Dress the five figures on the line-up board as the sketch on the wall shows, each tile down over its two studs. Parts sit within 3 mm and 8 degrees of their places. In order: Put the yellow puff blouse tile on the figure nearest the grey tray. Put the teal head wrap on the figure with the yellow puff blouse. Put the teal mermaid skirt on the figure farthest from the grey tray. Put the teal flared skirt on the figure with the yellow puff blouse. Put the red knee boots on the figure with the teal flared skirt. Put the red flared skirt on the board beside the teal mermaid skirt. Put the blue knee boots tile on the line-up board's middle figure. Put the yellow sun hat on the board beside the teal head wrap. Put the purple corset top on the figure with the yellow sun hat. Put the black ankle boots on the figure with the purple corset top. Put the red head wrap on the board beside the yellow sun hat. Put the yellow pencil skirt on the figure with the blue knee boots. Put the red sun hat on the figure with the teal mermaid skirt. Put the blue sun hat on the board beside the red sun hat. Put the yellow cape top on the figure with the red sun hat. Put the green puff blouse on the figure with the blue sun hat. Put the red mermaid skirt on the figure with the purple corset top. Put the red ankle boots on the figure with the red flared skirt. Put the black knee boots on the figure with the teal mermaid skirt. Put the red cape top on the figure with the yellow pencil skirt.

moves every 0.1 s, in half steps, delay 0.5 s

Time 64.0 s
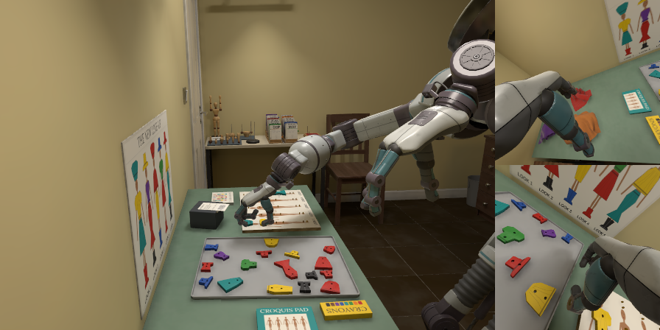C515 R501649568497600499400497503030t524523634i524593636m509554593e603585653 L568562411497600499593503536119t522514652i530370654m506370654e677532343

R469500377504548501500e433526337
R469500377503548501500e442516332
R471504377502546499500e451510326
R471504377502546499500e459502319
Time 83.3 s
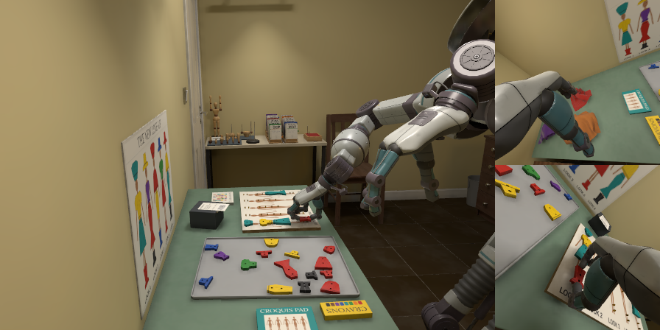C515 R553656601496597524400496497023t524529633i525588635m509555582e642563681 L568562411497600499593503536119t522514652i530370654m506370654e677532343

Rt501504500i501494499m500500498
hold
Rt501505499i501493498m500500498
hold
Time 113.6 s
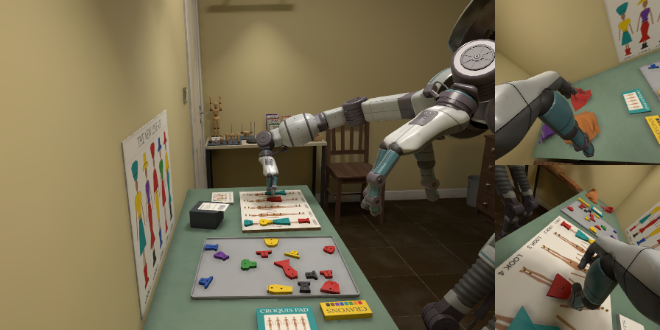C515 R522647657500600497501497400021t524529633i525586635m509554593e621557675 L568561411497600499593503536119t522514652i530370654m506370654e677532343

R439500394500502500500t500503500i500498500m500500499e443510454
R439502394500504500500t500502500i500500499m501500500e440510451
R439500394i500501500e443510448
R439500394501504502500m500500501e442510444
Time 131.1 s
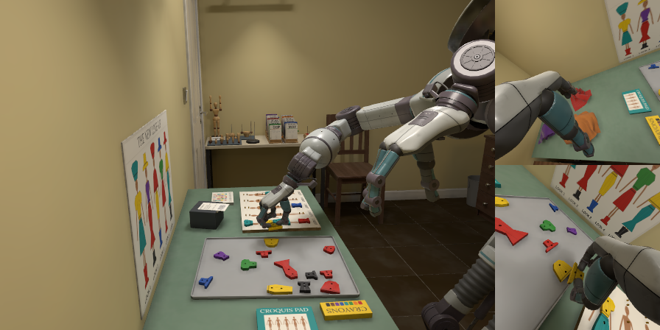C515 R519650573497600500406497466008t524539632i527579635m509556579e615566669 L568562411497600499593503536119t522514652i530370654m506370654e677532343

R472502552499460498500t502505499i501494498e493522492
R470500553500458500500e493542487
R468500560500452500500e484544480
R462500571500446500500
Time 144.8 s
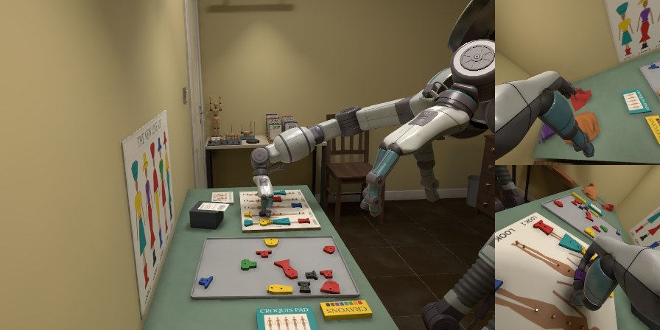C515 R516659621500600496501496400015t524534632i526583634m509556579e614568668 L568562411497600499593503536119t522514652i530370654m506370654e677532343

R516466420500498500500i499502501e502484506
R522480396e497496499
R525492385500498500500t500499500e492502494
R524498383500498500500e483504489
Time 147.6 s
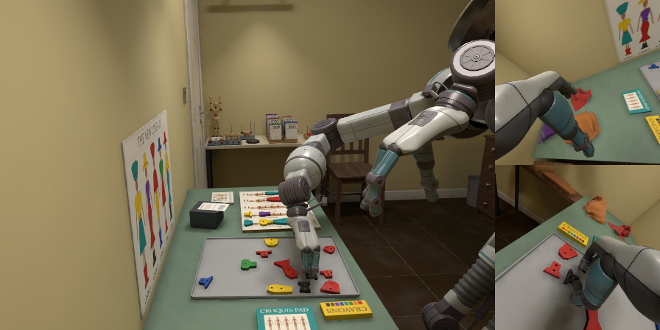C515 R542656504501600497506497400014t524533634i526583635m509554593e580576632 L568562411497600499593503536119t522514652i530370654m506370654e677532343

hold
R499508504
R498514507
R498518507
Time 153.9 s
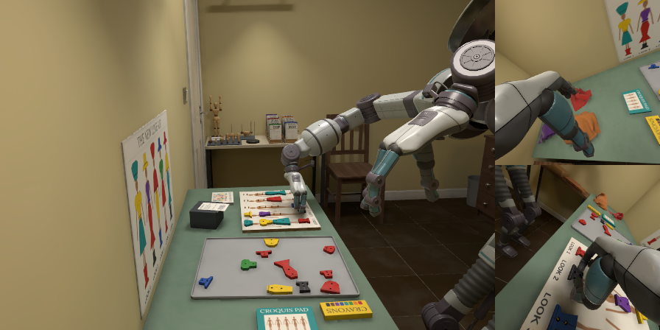C515 R551657623500600497503497400007t524540632i527577635m509556579e641556683 L568562411497600499593503536119t522514652i530370654m506370654e677533343

hold
Rt500503499i500497499
Rt501500500i500499500
Rt500499500i500501500
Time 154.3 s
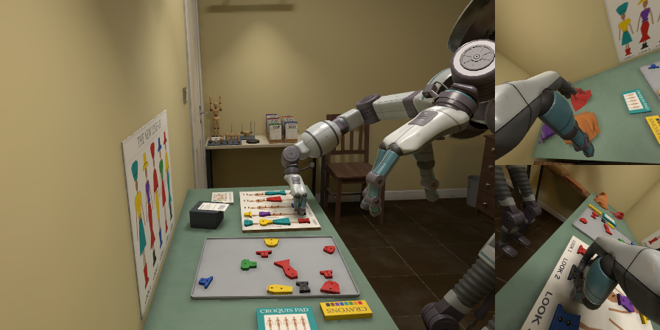C515 R551659623500600496503497400006t524540632i527577635m509556579e640557682 L568562411497600499593503536119t522514652i530370654m506370654e677533343

Rt500499500
Rt500499500i500501500
Rt500498500i500502500
Rt500495501i499505500
Rt500495501
Rt500495501i499504501
Ri500503501
R498496501
R498486501
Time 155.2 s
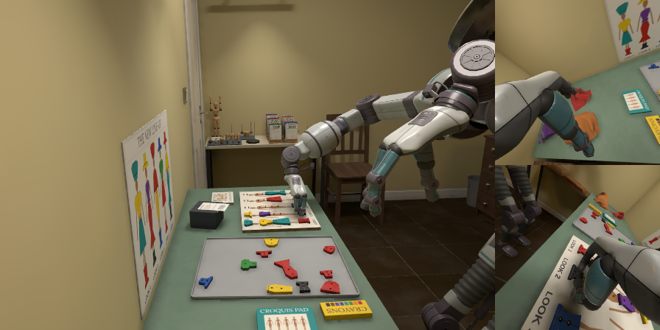C515 R551659623500600497503497400009t524538632i527579634m509556579e640557682 L568562411497600499593503536119t522514652i530370654m506370654e677533343

R500470494t500494500i499505500m500499506
R504458482t500492501i499507500m500498509
R510456456t500491502i499508502m500498509e503482503
R514464425t500495503i499505503m500500507e494486500
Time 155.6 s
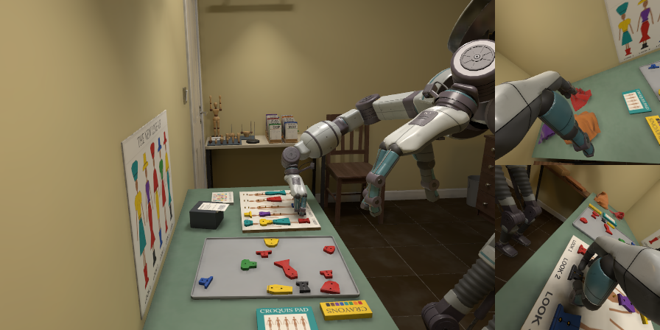C515 R551659623500600497503497400015t524534632i526583634m509556579e640557682 L568562410497600499593503536119t522514652i530370654m506370654e677533343

R517478400499498498500i499503502m500500505
R522492388
R522498384m500500502
R522500384
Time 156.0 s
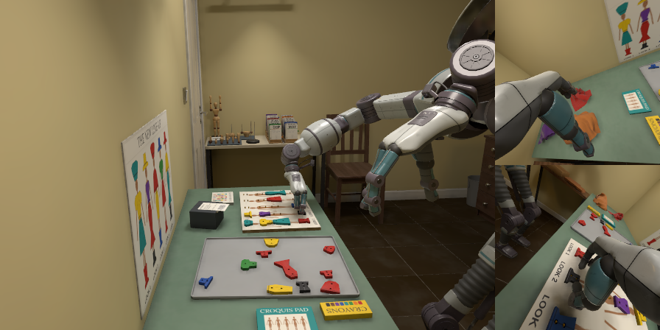C515 R551654622500600497503497400023t524528633i525589635m509555584e642555683 L567562411497600499593503536119t522514652i530370654m506370654e677533343

R521500382e460518483
R522500384e455516480
R522500384498498501500e451518477
R522502384e448526472
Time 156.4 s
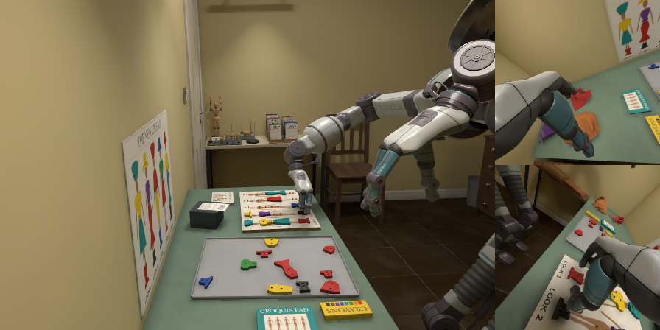C515 R554649604500600497504497400031t524523636i524594638m509554592e639554682 L568562410497600499593503536119t522514652i530370654m506370654e677533343

R520500384e444526469
R522504384e438528465
R519510393e439528460
R517524411
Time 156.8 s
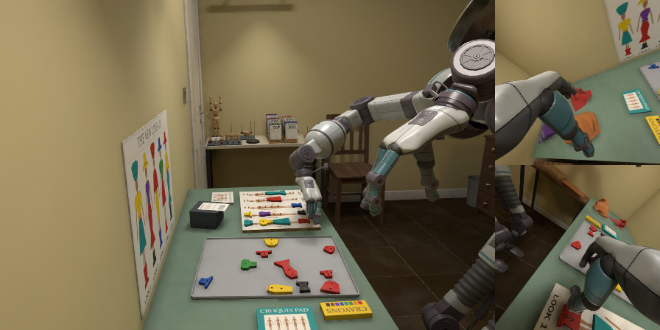C515 R559649578500600497504497400031t524523636i524594638m509554593e629559678 L568562411497600499593503536119t522514652i530370654m506370654e677532343

R512532438
R508536469
R503526490
R501516497
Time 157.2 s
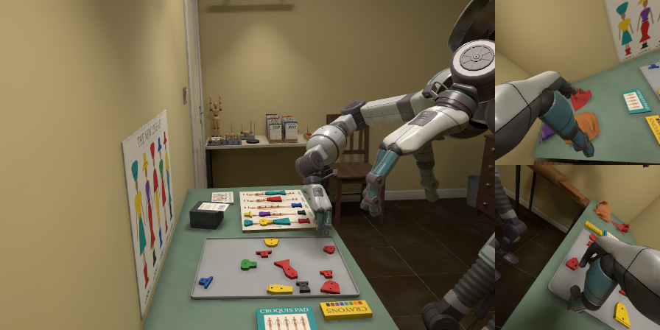C515 R563649557500600497505497400031t524523636i524594638m509554593e620563673 L568562411497600499593503536119t522514652i530370654m506370654e677533343

R500508500
hold
hold
R500500500
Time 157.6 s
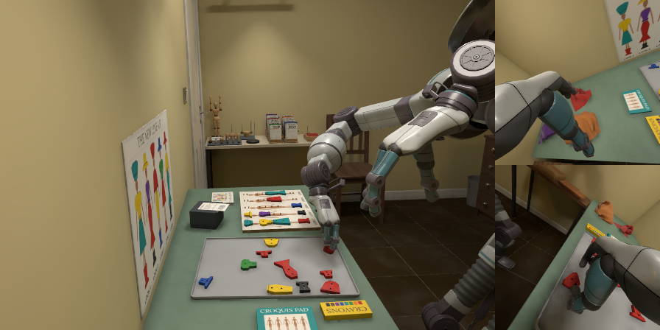C515 R566655544501600497505497400031t524523636i524594638m509554593e612569666 L567562410497600499593503536119t522514652i530370654m506370654e677533343

hold
hold
R499502503500498500500
R498504505
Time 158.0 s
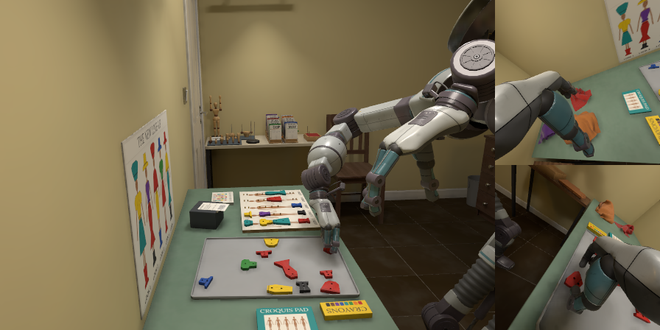C515 R566657543500600496505496400031t524523636i524594638m509554593e612570666 L568562411497600499593503536119t522514652i530370654m506370654e677532343

R498508505
R499510503
R500512500
R500514500
R500514500
R500514500t500501497i500498497
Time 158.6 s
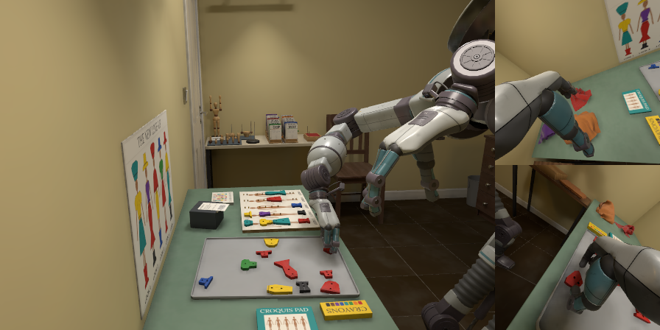C515 R566658544500600496506496400031t524523636i524594638m509554593e612570666 L568562411497600499593503536119t522514652i530370654m506370654e677532343

R500514500t500502500i500498500
R502514499t500504499i501496499m500500497
Rt500506500i501494499m500499496
Rm500500496
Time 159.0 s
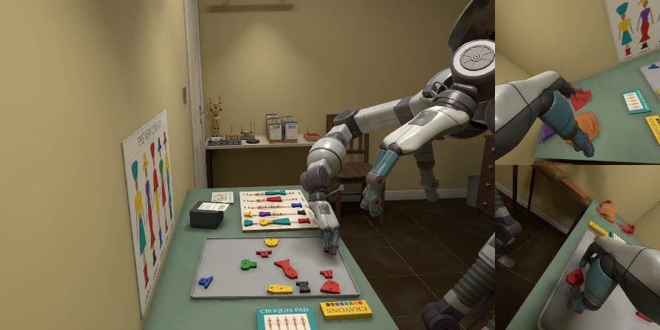C515 R565660544500600496506496400031t524523636i524594638m509554593e612571666 L568562411497600499593503536119t522514652i530370654m506370654e677532343

Rt501507499i501494498m500500496
R500510500t501507499m500500496
Ri501495499m500500496
hold
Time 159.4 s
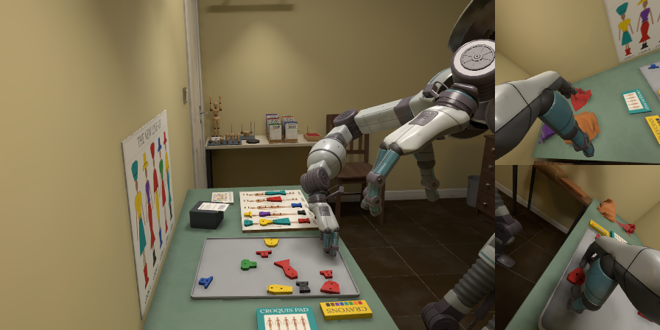C515 R565661544500600496506496400028t524524634i524592636m509554592e612572665 L568561411497600499593503536119t522514652i530370654m506370654e677532343

R500508500500500500500m500500496
hold
Rm500500496
R500502500
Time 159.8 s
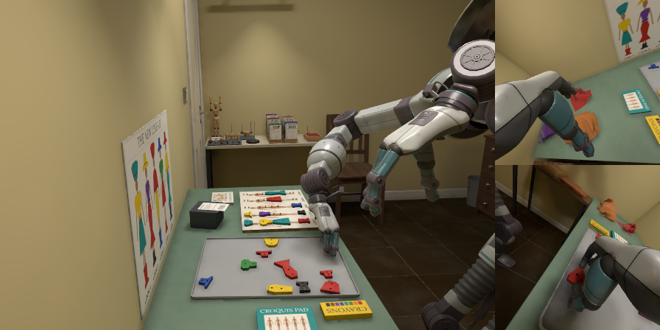C515 R565661544500600496506496400024t524527632i525589634m509554586e612572665 L568562411497600499593503536119t522514652i530370654m506370654e677532343

R500492500m500501498
R497474503500504500500e503482509
R491454512500510500500e513472519
R477448531500524500500e530466530
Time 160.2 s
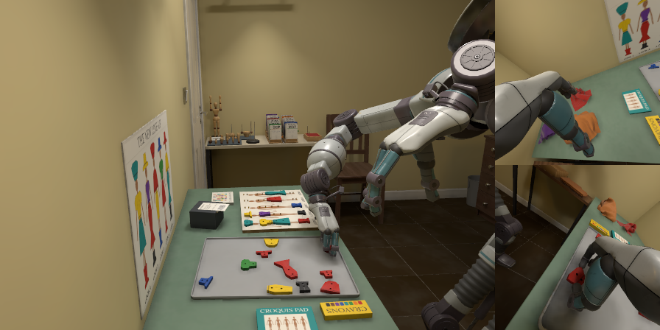C515 R565661544500600497506497400023t524527633i525589634m509554581e612572665 L568562411497600499593503536119t522514652i530370654m506370654e677532343

R463454556498542501500e548462538
R450468575500556500500
R445480583500562500500
R442490582500564500500
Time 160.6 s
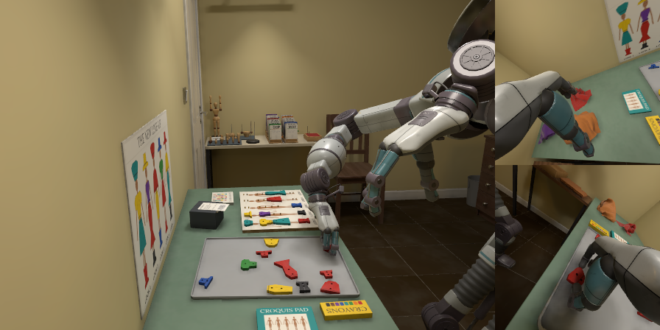C515 R565660544500600497505497400024t524528633i525589635m509555579e612571666 L567562411497600499593503536119t522514652i530370654m506370654e677533343

R440498583501564502500
R440500583501564502500
R443502584501564502500
R441500585501564502500
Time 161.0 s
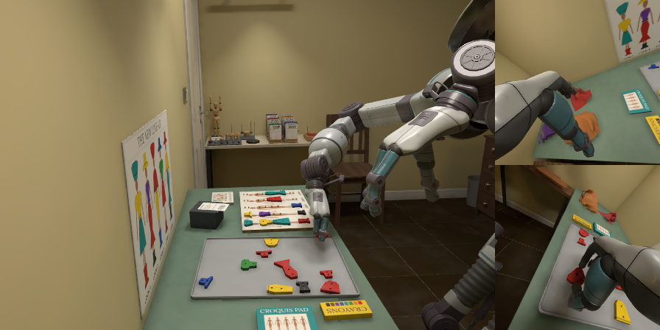C515 R559650554499600497479497402024t524528633i525589635m509555579e620563673 L568562411497600499593503536119t522514652i530370654m506370654e677533343

R443502584503564501500
R442502582503566501500
R440500583503566503500e507504502
R440500583503566503500
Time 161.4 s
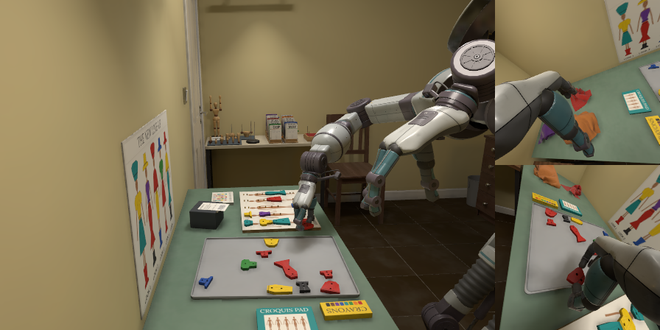C515 R545649572499600497435497424024t524528633i525589635m509555579e632560679 L568562411497600499593503536119t522514652i530370654m506370654e677533343

R439500584503564501500
R440502583503564501500
R440502583503564501500
R442502582503564501500
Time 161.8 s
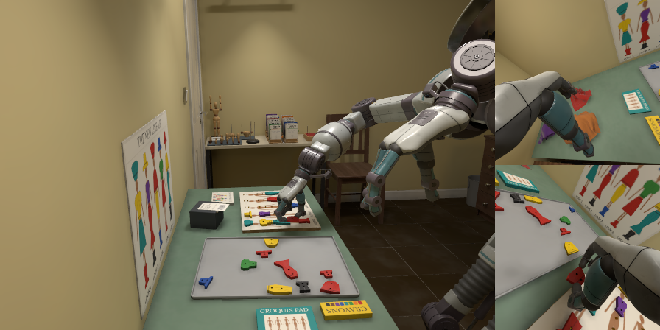C515 R534649589498600498409497459024t524528633i525589635m509555579e636561680 L568562411497600499593503536119t522514652i530370654m506370654e677533343

R440500583502566499500e464516481
R440502583504566499500
R440500581504564499500
R442504580504564501500
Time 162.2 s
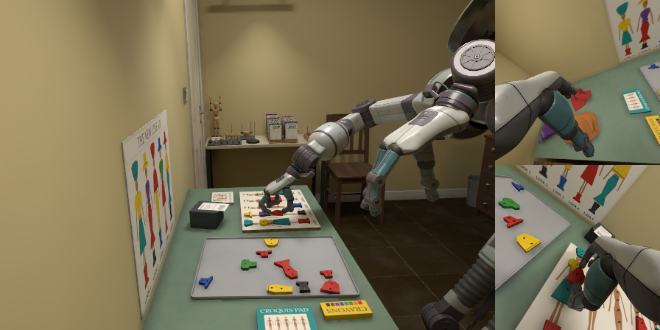C515 R522649606497600499400497502024t524528633i525589635m509555579e634563679 L568562411497600499593503536119t522514652i530370654m506370654e677533343

R440502581503564501500
R444506575502560499500e442522463
R450512567502554499500e444520463
R464522549504540499500e454520467
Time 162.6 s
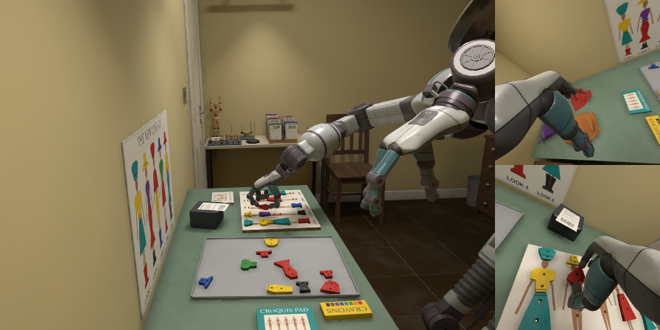C515 R511649621497600500409498540024t524528633i525589635m509555579e629565676 L568561411497600499593503536119t522514652i530370654m506370654e677532343

R480528526504524499500
R491526512
R496516501503502501500
R501508502
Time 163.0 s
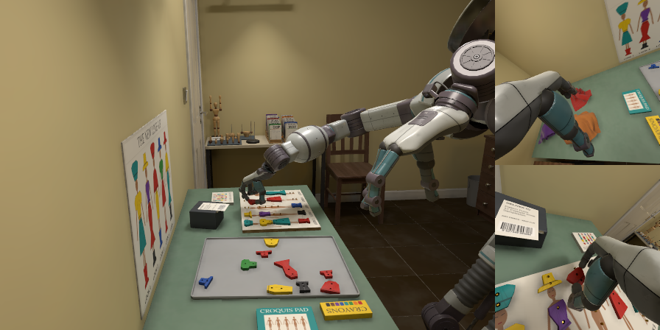C515 R500649637498600500434498575024t524528633i525589635m509555579e619570670 L568562411497600499593503536119t522514652i530370654m506370654e677532343

hold
hold
hold
R501502496500502500500
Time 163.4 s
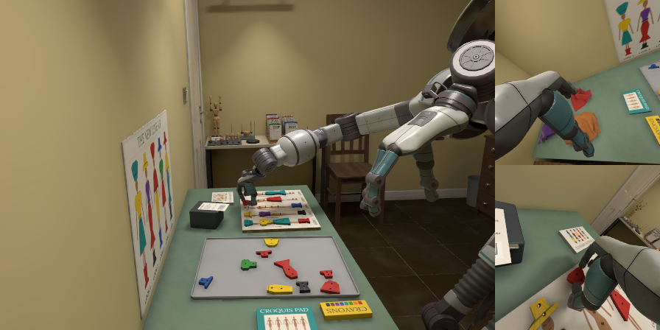C515 R495654644499600502450498586024t524528633i525589635m509555579e613574665 L567562411497600499593503536119t522514652i530370654m506370654e677533343

R499502492
R499504492
R499504498
R500508500
R500508500
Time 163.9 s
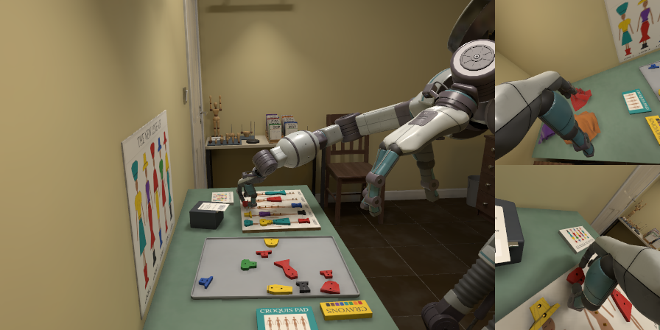C515 R495655644499600502450497586024t524528633i525589635m509555579e613574665 L568562411497600499593503536119t522514652i530370654m506370654e677533343

R502510499
R500512500
R500514500
R500514500
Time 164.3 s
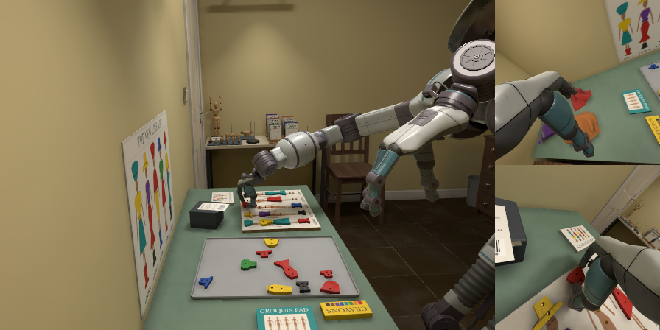C515 R495656643498600502451497587024t524528633i525589635m509555579e612575665 L568562411497600499593503536119t522514652i530370654m506370654e677533343

hold
hold
hold
Rt501503499i500497499
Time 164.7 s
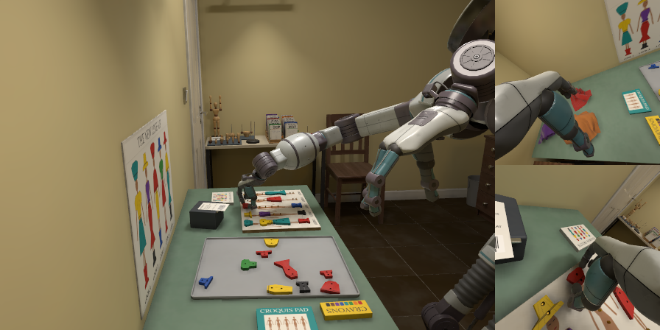C515 R495658643499600502451497587024t524528633i525589635m509555579e612576664 L568562411497600499593503536119t522514652i530370654m506370654e677533343

Rt501500500i500499500
Rt500499500i500501500
hold
Rt500498500i500501500
Rt500498500i500501500
Rt499495502i499504503
Rt500495503i499504504
Rt500495503i499505504
